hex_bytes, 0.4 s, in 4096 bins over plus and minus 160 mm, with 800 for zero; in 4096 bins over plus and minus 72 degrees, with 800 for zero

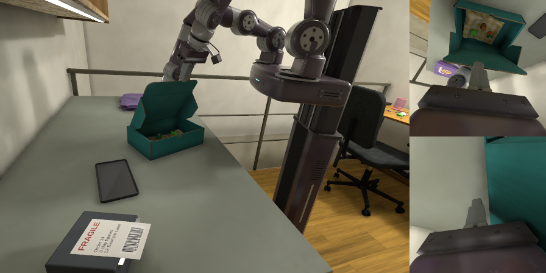R -185 344 926, -30 95 -5, 69 17 -71, 0. L -64 129 807, -32 89 33, -72 0 -69, 0. Base. Camera 413, 4 40 91, 100 -9 0

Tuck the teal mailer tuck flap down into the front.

8038087F8800800800FFF96F7F7929800800800FFF801800801
